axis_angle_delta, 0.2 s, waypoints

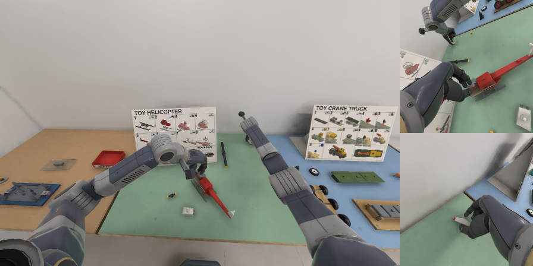R 754 -282 27, 28 12 -95, 38 -93 0, 12, tips 15 28 124, 15 66 125, 6 43 74, -10 40 66, -21 39 60. L 449 28 102, 0 0 -100, -63 78 0, 6, tips 15 -36 124, 24 -57 126, 6 -58 125, -10 -40 66, -21 -39 60. Base. Camera 120 4 601, 76 4 -64, 5 -100 0

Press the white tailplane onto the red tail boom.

right position: 0.0 -0.1 -0.1; rotation: -0.14 -0.98 -0.16 0.1; gripper: 1.1; thumb: 0.0 0.0 0.0; index: 0.0 -0.1 0.0; middle: 0.0 0.0 0.0; ring: 0.0 0.1 -0.1; little: 0.0 0.0 -0.1
left position: 0.0 0.0 0.0; gripper: 0.7; thumb: 0.0 0.0 0.0; index: 0.0 0.0 0.0; middle: 0.0 0.0 0.0; ring: 0.0 0.0 0.0; little: 0.1 0.0 -0.1
base: 0.0 0.0 0.0
